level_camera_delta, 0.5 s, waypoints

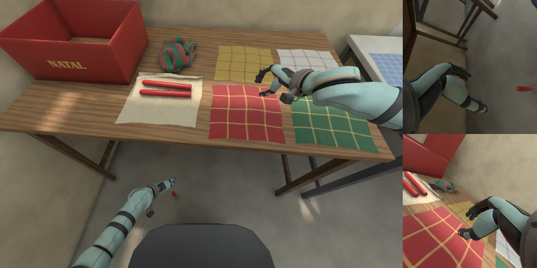R 183 357 386, -35 90 27, -16 -34 93, 31, tips 13 17 104, 17 62 105, 4 62 105. L -181 835 200, -19 94 29, -85 0 -53, 71, tips 13 3 105, 17 -81 106, 3 -81 106. Base. Head 0 46. Camera 1264, 0 86 52, 100 0 0

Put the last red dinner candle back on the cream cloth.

R499497500500500500501t500500500 L500622496499500500500t500500500i500500500m500500500
